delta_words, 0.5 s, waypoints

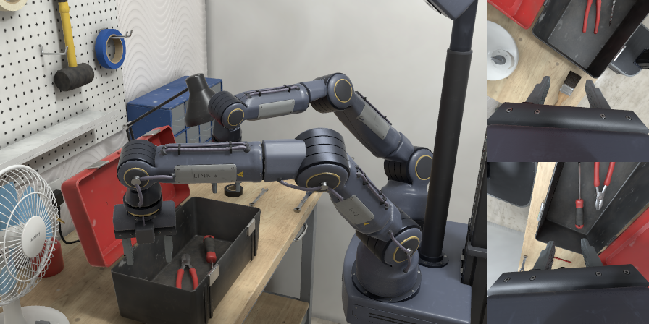R -47 574 1224, -4 97 24, -99 0 -14, 46. L -188 575 910, -3 97 24, 99 0 13, 63. Camera 789, 0 38 92, 100 1 0

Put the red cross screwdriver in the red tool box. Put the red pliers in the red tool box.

done
